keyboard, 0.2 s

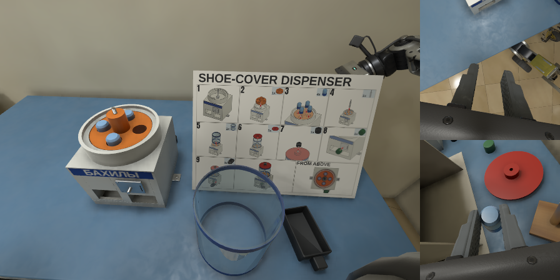R 309 303 499, -77 62 11, 21 9 97, 25. L -307 126 125, 12 98 13, 73 0 -68, 30. Base. Head -20 44. Camera 458, 0 70 72, 100 0 0

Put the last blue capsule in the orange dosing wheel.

R> a27 r36 w12 q1 x10
